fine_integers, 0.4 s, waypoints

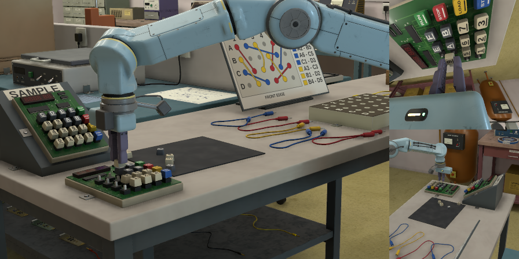R 624 -427 932, 1 0 -100, 4 100 0, 14. Camera 1334 548 1259, -66 -71 -23, -73 68 -2
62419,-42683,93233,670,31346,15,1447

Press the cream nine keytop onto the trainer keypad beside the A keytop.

63247,-42275,92763,279,31335,44,0
